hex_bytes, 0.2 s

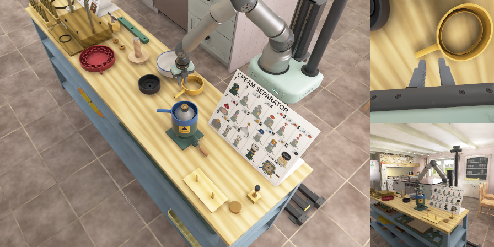R -14 1140 1138, -2 100 5, 94 0 34, 23. Base. Camera 2049, 0 80 60, 100 0 0

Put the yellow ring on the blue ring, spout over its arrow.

8D688492A8047956C2CA9800800800
